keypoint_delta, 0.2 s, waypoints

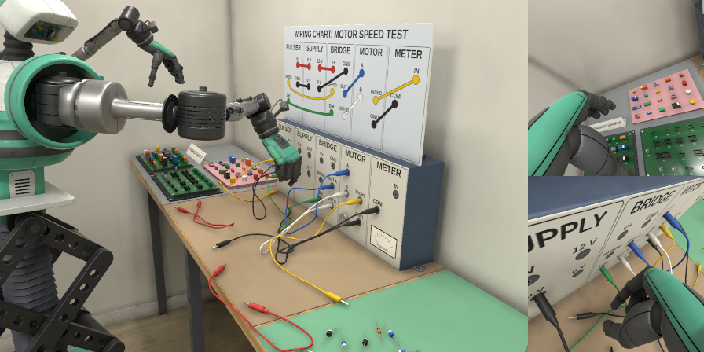R 58 398 1186, -4 97 25, 76 20 -62, 7, tips 15 31 125, 15 63 125, 6 43 75, -10 40 66, -22 39 59. L -321 157 1490, 0 100 0, -70 0 -71, 96, tips 15 12 123, 21 -106 124, 4 -106 125, -13 -107 122, -28 -104 102. Base. Camera 510, 0 31 95, 100 1 0

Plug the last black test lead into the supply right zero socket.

R504510504492504487505502490t500500500i500500500m500500500r500500500l500500500 L500500500 B500500500
